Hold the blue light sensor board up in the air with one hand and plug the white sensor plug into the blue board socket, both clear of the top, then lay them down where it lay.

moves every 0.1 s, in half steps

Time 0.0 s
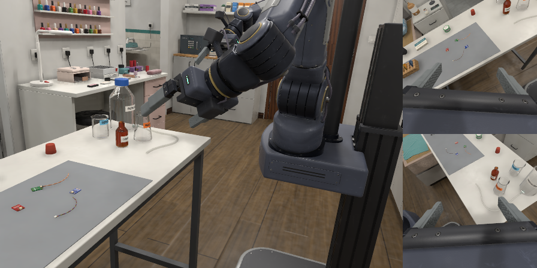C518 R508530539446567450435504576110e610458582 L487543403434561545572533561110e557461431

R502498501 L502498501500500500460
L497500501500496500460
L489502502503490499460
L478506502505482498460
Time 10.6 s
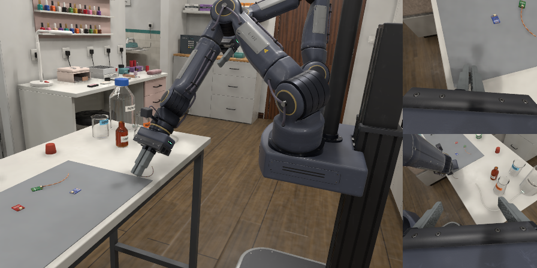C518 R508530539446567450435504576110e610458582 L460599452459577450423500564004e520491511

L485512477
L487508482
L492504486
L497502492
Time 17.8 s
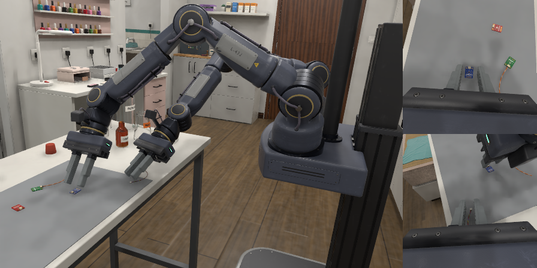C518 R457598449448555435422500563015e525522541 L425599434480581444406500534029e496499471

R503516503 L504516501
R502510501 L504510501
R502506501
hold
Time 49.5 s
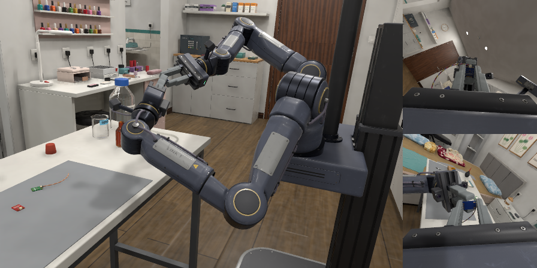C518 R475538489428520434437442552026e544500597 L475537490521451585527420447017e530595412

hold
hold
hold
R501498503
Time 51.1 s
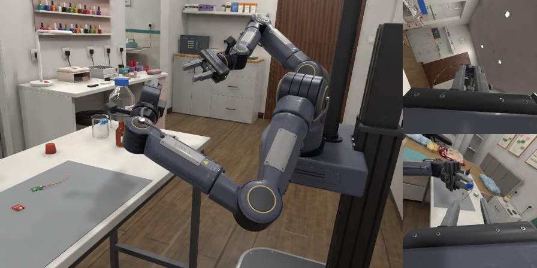C518 R493534505428520434437442552041e562495612 L468541484501466594525409467017e535589403

R507498505 L473516470475476486500
L473516470475476486500
L471516470475478486500e518466468
L471514470475478486500e514468473
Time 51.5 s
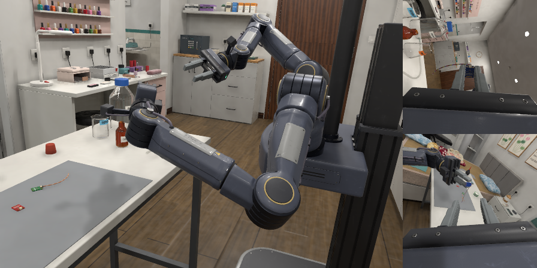C518 R493534505428520434437442551041e563495613 L461545477482486597519402489017e540580394

L471514470475478486500e516456468
L473514469475478486500
L473516469475476486500
L473516469475478488500
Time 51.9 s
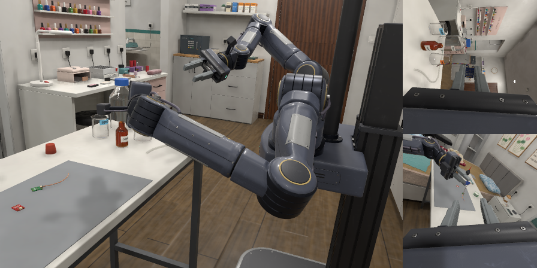C518 R493534505428520434437442551041e563495613 L454549470464507593508401511017e544569386

L473516469475478488500
L474516467475478486500
L474516467473478486500
L475516465473476486500
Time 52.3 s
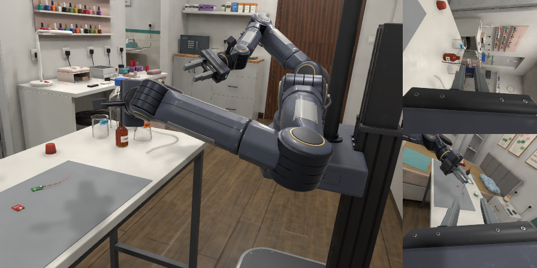C518 R493534505428520434437442552041e563495613 L448553462451529582494405530017e546552381

L475516465475476486500
L475516465475478486500
L475516465475478486500
L475514465475478486500
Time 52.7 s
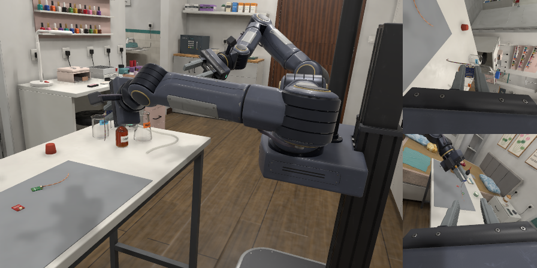C518 R493534505428520434437442552041e563495613 L442557454443549566478413545017e546532380

L477514464475478486500
L477514464475476486500
L478514462475476488500
L477514464473478486500
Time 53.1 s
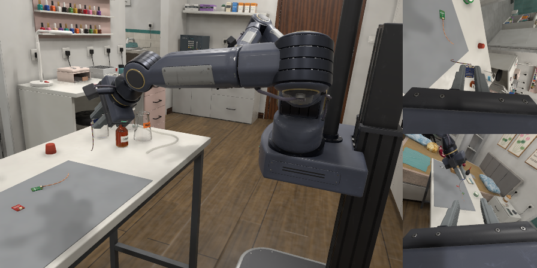C518 R493534505428520434437442552041e563495613 L436561445439565545461426555017e543512385

L478514462473478486500e471414549
L478512462475478486500e469422553
L481512461475478486500e468440550
L481512461475476486500
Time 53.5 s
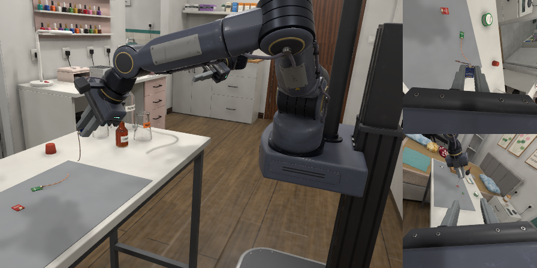C518 R493534505428520434437442552041e562495613 L431564436441578521444442559017e536496396

L481512461473476486500
L481510461473478486500
L481510461475478488500
L481510461475476488500
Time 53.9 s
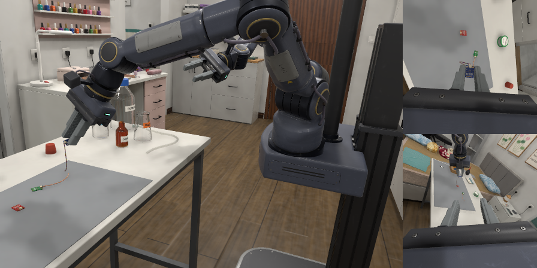C518 R493534505428520434437442552041e563495612 L426567427448585495429460558017e528491405

L482508463475478486500
L482510463473478486500
L484510462473478486500
L484508462475476486500
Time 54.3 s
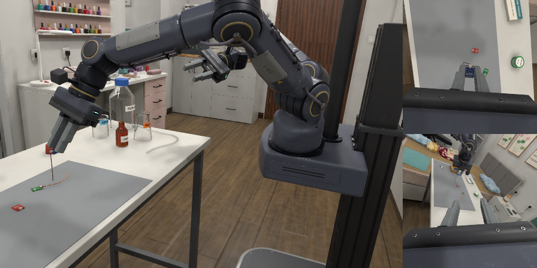C518 R493534505428520434437442552041e563495612 L421569419461587471416479550017e517493413

L483508461475476488500
L484508464475478488500
L486506469477480487500
L489504472481484488500
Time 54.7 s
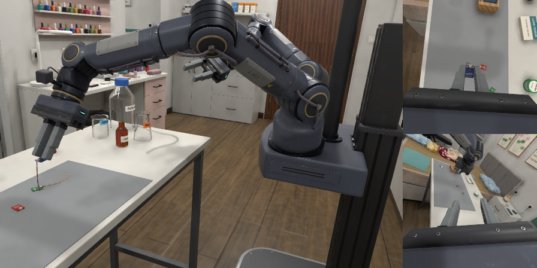C518 R493534505428520434437442552041e563495612 L417571411475583450408495538017e506500420

L493504480486488492500
R504498501 L498506493491492496500
L507510511
L512516526
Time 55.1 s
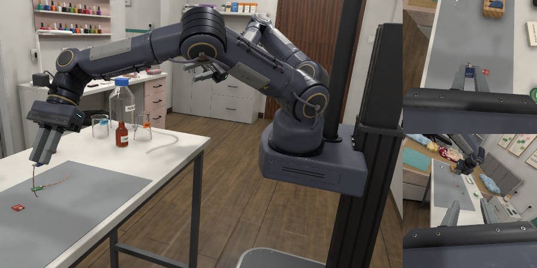C518 R493534505428520434437442551041e563495613 L417573411480581444406500534017e502504424

L514524535500500500500
L516530542
L517532541
L516534538
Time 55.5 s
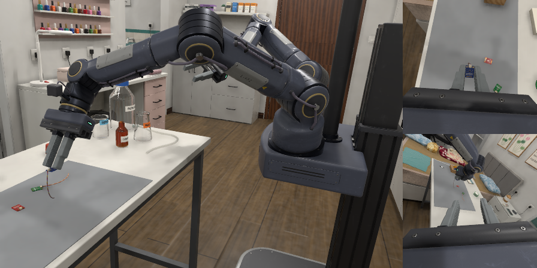C518 R493534506428520434437442551041e563495613 L420580419480581444406500534017e501504426

L514536535
L515538534
L514540531e487522506
L512540530e487524506
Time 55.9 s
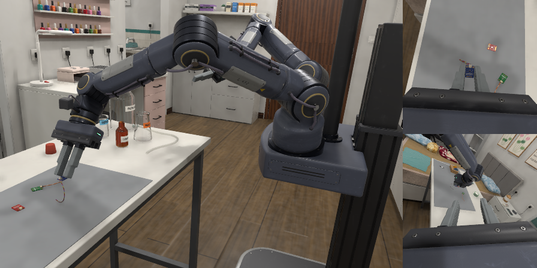C518 R493534506428520434437442552041e563495613 L423589426480581444406500534017e498507428

L513540528
L511538528
L510534525
L508526518
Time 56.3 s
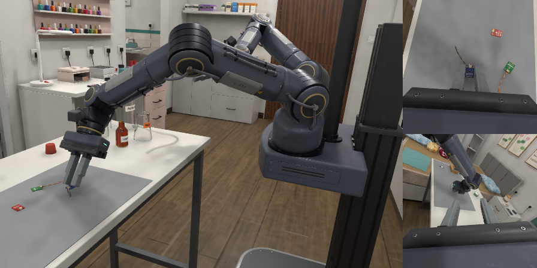C518 R493534506428520434437442552041e563495613 L424598432480581444406500534017e496511430

L508520514
L507514509
L504510506
L501504503
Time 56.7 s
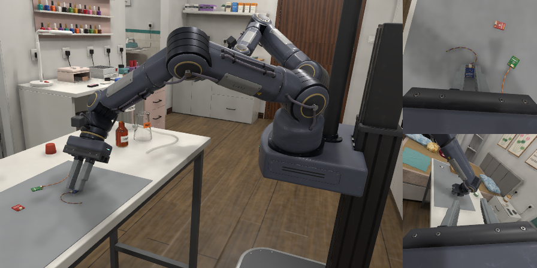C518 R493534506428520434437442552041e563495613 L425601433480581445406500534017e495513431

L502502501
hold
hold
L503498499500500500515
hold
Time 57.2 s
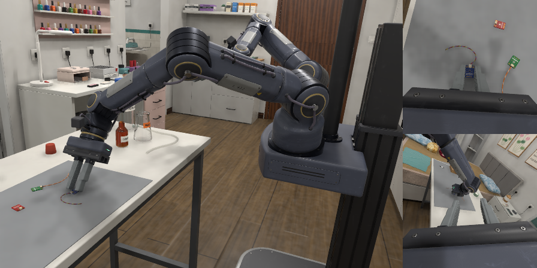C518 R493534506428520434437442552041e563495613 L425602433480581445406500534017e495514431

hold
L502498501
L502496501
L501488503
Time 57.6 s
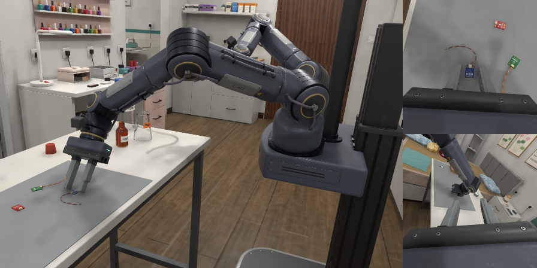C518 R493534506428520434437442552041e563495613 L425602433480581445406500534032e495514431

L503474503
L504460506
L505448510
L508440514
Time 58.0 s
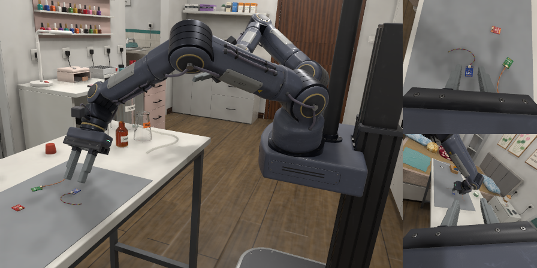C518 R493534505428520434437442551041e563495613 L426594434480581445406500534032e496509431

L509432516
L507436515
L507442515
L507454511
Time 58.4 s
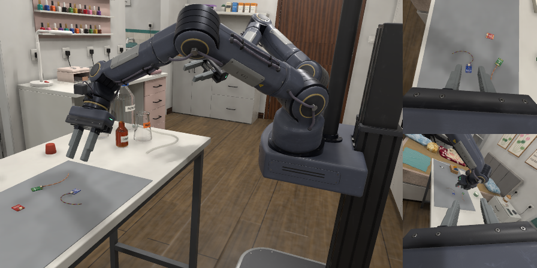C518 R493534506428520434437442552041e563495613 L427580438480581445406500534032e500501432

L505466508
L503482503
L502492501
L502498501
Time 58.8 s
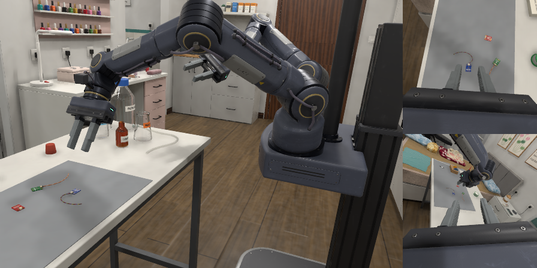C518 R493534506428520434437442552041e563495613 L427576439480581445406500534032e501499432

hold
hold
hold
hold
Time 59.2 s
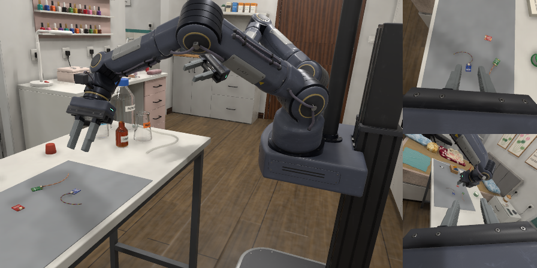C518 R493534506428520434437442552041e563495613 L427576439480581445406500534032e501499433

hold
hold
hold
hold
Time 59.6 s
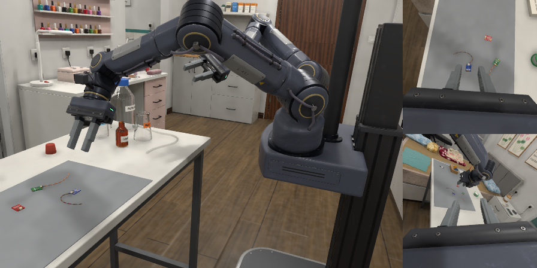C518 R493534506428520434437442552041e563495613 L427576439480581445406500534032e501499433

done
